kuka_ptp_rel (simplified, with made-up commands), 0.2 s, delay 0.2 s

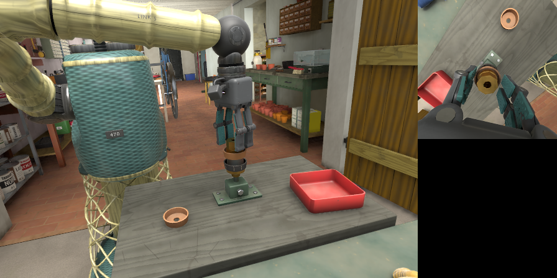R joints 117 -2 80 91 -63 -80 -22, 583 305 161, 0 -1 -100, -94 -35 0, 54. Torso joints 485. Camera 1110 90 362, -91 26 -33, 30 95 -8

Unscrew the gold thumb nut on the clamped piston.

PTP_REL {A1 2.81, A2 -0.70, A3 -2.70, A4 0.16, A5 2.84, A6 2.59, A7 22.38}
SET_torso({t1 -1.2})
